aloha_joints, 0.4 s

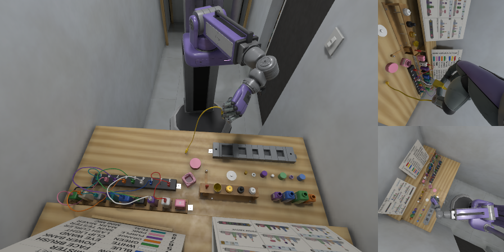R joints -17 97 14 -59 -79 10, 605 -26 323, -13 -79 -60, 99 -17 1, 0, tips 20 34 104, 18 61 105, 7 32 69, -8 29 64, -17 31 56. Torso joints 692. Base. Camera 1024 -173 891, -55 3 -83, 9 100 -2
[-0.291, 1.701, 0.014, -1.027, -1.375, 0.172, 0.00, 0.020, 0.034, 0.104, 0.018, 0.061, 0.105, 0.007, 0.032, 0.069, -0.008, 0.029, 0.064, -0.017, 0.031, 0.056, 0.692, 0.000, 0.000, 0.000]

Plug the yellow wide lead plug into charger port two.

[-0.291, 1.701, 0.014, -1.027, -1.375, 0.171, 0.00, 0.020, 0.039, 0.101, 0.019, 0.056, 0.102, 0.007, 0.032, 0.069, -0.008, 0.029, 0.063, -0.017, 0.031, 0.056, 0.692, 0.000, 0.000, 0.000]
